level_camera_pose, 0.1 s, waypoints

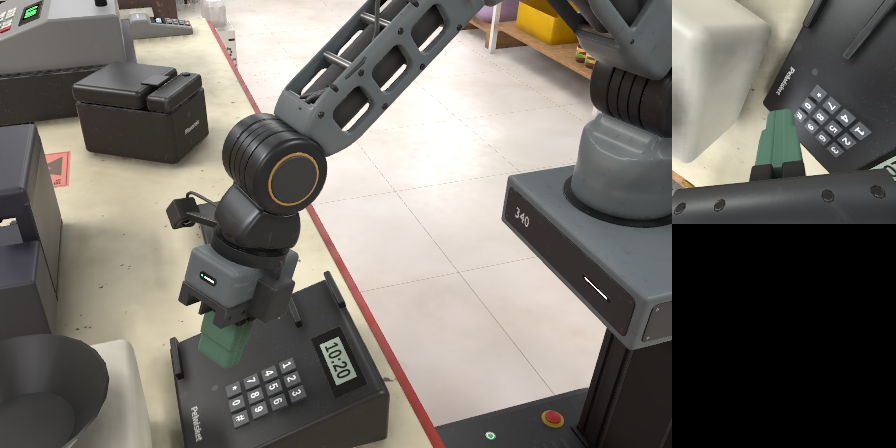R -109 435 461, -30 93 -20, 51 34 79, 0. Camera 1397, 0 54 84, 100 0 0
R473609365470593480551534579000

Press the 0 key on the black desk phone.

R470617365470593480551534579000
